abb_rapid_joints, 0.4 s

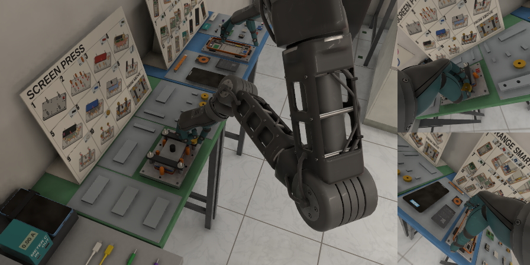R joints -67 -6 23 136 40 -39 -33, 158 -338 91, 0 0 -100, 100 0 0, 96, tips 15 -12 123, 21 106 124, 4 106 125, -13 107 122. L joints -28 37 -48 128 -34 -69 71, 222 132 57, 0 1 -100, -100 -8 0, 14, tips 17 -31 124, 28 -62 125, 9 -58 124, -10 -43 56. Torso joints 566. Base. Camera 83 781 801, 13 -67 -73, -98 -21 2
T_ROB_R: MoveAbsJ [-66.5,-6.0,23.2,136.4,40.1,-39.2,-33.3], vmax, fine, tool0;
T_ROB_R: g_MoveTo 96.0;
T_ROB_R: Set_thumb [15.0,-12.1,123.1];
T_ROB_R: Set_index [21.1,105.7,124.2];
T_ROB_R: Set_middle [4.0,106.4,125.3];
T_ROB_R: Set_ring [-12.5,106.7,121.6];
T_ROB_L: MoveAbsJ [-27.6,37.2,-48.0,128.1,-34.2,-68.6,71.0], vmax, fine, tool0;
T_ROB_L: g_MoveTo 14.5;
T_ROB_L: Set_thumb [17.2,-30.7,123.9];
T_ROB_L: Set_index [27.5,-62.2,125.4];
T_ROB_L: Set_middle [8.8,-58.1,123.7];
T_ROB_L: Set_ring [-10.0,-42.9,55.7];
Set_torso [565.7];
Set_base [0.0,0.0,0.0];

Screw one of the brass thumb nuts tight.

T_ROB_R: MoveAbsJ [-66.5,-5.9,23.3,136.5,40.2,-39.2,-33.2], vmax, fine, tool0;
T_ROB_R: Set_thumb [14.9,-12.0,123.1];
T_ROB_R: Set_index [21.1,105.6,124.3];
T_ROB_R: Set_ring [-12.6,106.7,121.6];
T_ROB_L: MoveAbsJ [-22.2,46.7,-51.5,129.7,-25.2,-57.8,61.3], vmax, fine, tool0;
T_ROB_L: g_MoveTo 0.1;
T_ROB_L: Set_thumb [20.0,-70.5,103.4];
T_ROB_L: Set_index [19.9,-38.6,114.8];
T_ROB_L: Set_middle [5.5,-42.8,115.7];
T_ROB_L: Set_ring [-10.0,-42.8,55.9];
Set_base [0.0,0.1,0.0];
